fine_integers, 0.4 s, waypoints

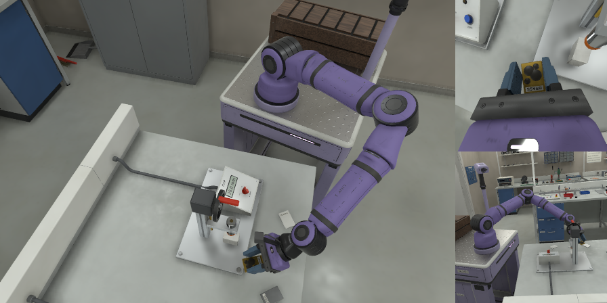R 902 138 92, 50 -62 -60, -78 -63 0, 39. Camera 1185 213 1002, -53 -29 -80, -47 88 0
90198,13759,9186,22650,-10872,11267,3872

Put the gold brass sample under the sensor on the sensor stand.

83966,13939,9756,19599,-14220,9780,2890
